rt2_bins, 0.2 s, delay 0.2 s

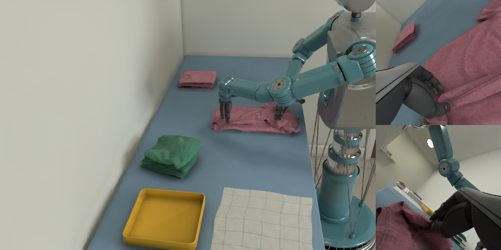R 323 21 55, 21 74 -64, 18 62 77, 0, tips 16 36 124, 21 49 125, 4 47 126. L 571 14 31, -6 17 -98, -34 92 18, 27, tips 15 -26 124, 21 -68 125, 4 -68 125. Base. Camera 429 1620 966, 17 -84 -52, -98 -18 -4

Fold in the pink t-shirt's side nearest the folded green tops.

0 128 128 128 128 128 128 255 128 128 128 128 128 128 128 128 128 128 129 143 116 123 136 183 128 128 128 128 128 128 128 128 128 128 128 128
